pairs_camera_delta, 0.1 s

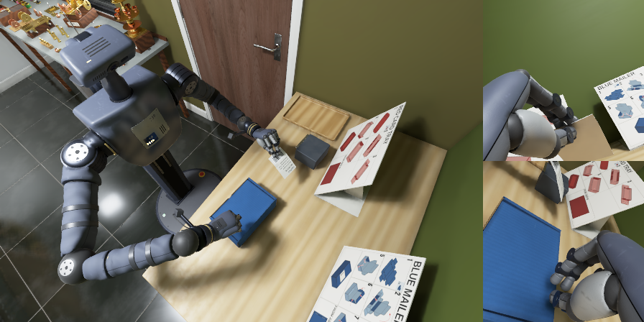R -36 228 828, 25 40 88, 76 -65 8, 4, tips 15 37 125, 23 56 125, 7 57 125, -10 40 66, -22 39 59. L 137 -29 947, 53 84 -9, -27 28 92, 0, tips 15 -40 124, 24 -51 126, 6 -53 125, -10 -43 56, -22 -42 51. Base. Camera 969, -9 -53 -84

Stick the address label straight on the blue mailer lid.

R: position x=+0 y=+0 z=+0 thumb thumb_x=+0 thumb_y=+0 thumb_z=+0 index index_x=+0 index_y=+0 index_z=+0 middle middle_x=-1 middle_y=+0 middle_z=+0 ring ring_x=+0 ring_y=+0 ring_z=+0 little little_x=+0 little_y=+0 little_z=+0 | L: position x=-29 y=+28 z=-14 rotation rx=-0.4 ry=-0.4 rz=+0.4 thumb thumb_x=+1 thumb_y=-8 thumb_z=-3 index index_x=-1 index_y=+5 index_z=-2 middle middle_x=+0 middle_y=+4 middle_z=-2 ring ring_x=+0 ring_y=+1 ring_z=+0 little little_x=+0 little_y=+0 little_z=+0
